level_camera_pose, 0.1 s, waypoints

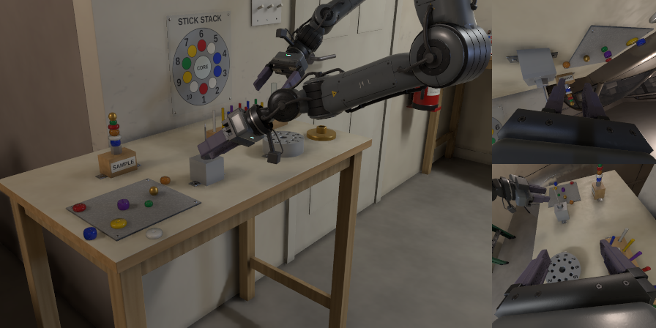R 72 299 1331, -56 57 -60, -73 1 69, 94. L -87 370 1003, -82 55 15, -43 -44 -79, 33. Base. Camera 469, 0 37 93, 100 1 0
R518575583444557440427501569094 L478593501418555515457456421033 B500500500

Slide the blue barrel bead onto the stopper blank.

L473593491419557511447435446039 B501500500
